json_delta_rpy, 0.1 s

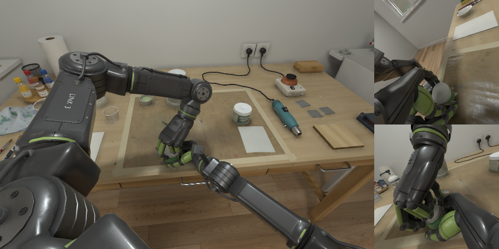R 375 347 801, -35 76 -54, 90 43 3, 45, tips 16 6 126, 14 88 127, 6 43 70, -9 39 62, -21 39 56. L 370 351 829, 0 0 -100, 99 -10 0, 52, tips 13 -11 124, 24 -80 125, 6 -77 125, -10 -43 56, -22 -42 51. Camera 87 56 1316, 58 46 -67, 63 -78 0

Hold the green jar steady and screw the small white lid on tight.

{"right": {"grip": 0.64, "index": {"index_x": 0.7, "index_y": 2.7, "index_z": -0.3}, "little": {"little_x": -0.1, "little_y": -0.3, "little_z": 1.6}}, "left": {"position": {"x": 0.6, "y": -0.7, "z": 0.1}, "rotation": {"roll": 0.0, "pitch": 0.1, "yaw": 0.1}, "grip": 0.82, "thumb": {"thumb_x": 0.8, "thumb_y": 3.6, "thumb_z": -0.1}, "index": {"index_x": 0.1, "index_y": -2.9, "index_z": 0.0}, "middle": {"middle_x": 0.1, "middle_y": -4.5, "middle_z": 0.0}, "ring": {"ring_x": 0.0, "ring_y": 0.1, "ring_z": 1.6}, "little": {"little_x": 0.0, "little_y": 0.1, "little_z": 1.6}}}
